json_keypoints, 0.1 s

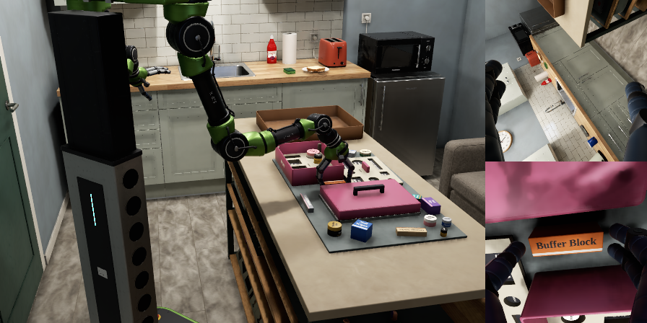R 527 -505 50, 0 0 -100, -69 73 0, 90, tips 0 -54 146, 12 53 147, -12 53 147. L 499 350 315, 89 -10 -45, -36 45 -82, 126, tips 0 75 145, 12 -74 147, -12 -74 147. Base. Camera -1055 -1222 827, 75 54 -38, 58 -82 -2
{"right": {"points": [526.9, -504.3, 170.5, 564.4, -544.4, 50.5, 488.9, -464.8, 50.4], "thumb": [0.0, -53.8, 145.9], "index": [11.5, 53.0, 146.8], "middle": [-11.5, 53.0, 146.5]}, "left": {"points": [392.3, 361.7, 368.8, 472.1, 382.8, 255.1, 525.4, 317.0, 374.2], "thumb": [0.0, 75.2, 145.4], "index": [11.5, -74.1, 146.5], "middle": [-11.5, -74.1, 146.5]}, "base": [0.0, 0.0, 0.000]}

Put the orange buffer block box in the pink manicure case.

{"right": {"points": [526.4, -505.1, 163.2, 561.1, -542.2, 43.2, 491.4, -468.6, 43.1], "thumb": [0.0, -50.3, 145.9], "index": [11.5, 49.0, 146.8], "middle": [-11.5, 48.6, 146.5]}, "left": {"points": [392.2, 361.7, 368.9, 472.0, 382.8, 255.2, 525.3, 317.0, 374.3]}}
